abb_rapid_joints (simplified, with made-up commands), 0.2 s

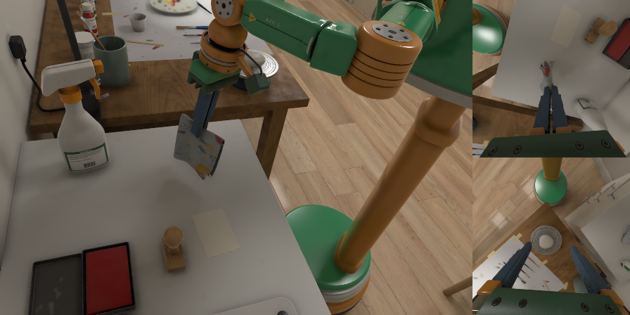R joints 123 -2 -92 71 -58 97 -106, 327 36 1017, 0 0 -100, 0 100 0, 80. L joints 55 94 -54 105 85 -83 -1, 321 405 877, 16 9 -98, 23 97 13, 3. Torso joints 734. Camera 78 821 1291, 26 -66 -71, -88 -47 11
T_ROB_R: MoveAbsJ [122.7,-1.9,-92.4,71.1,-57.8,97.1,-105.6], v10, fine, tool0;
T_ROB_R: g_MoveTo 80.0;
T_ROB_L: MoveAbsJ [54.6,93.7,-53.6,105.0,85.1,-82.6,-1.5], v10, fine, tool0;
T_ROB_L: g_MoveTo 2.9;
Set_torso [734.0];

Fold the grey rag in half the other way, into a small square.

T_ROB_R: MoveAbsJ [122.7,-2.0,-92.4,71.0,-57.8,97.1,-105.7], v10, fine, tool0;
T_ROB_L: MoveAbsJ [55.0,92.3,-52.6,103.0,88.1,-82.8,11.7], v80, fine, tool0;
T_ROB_L: g_MoveTo 0.0;
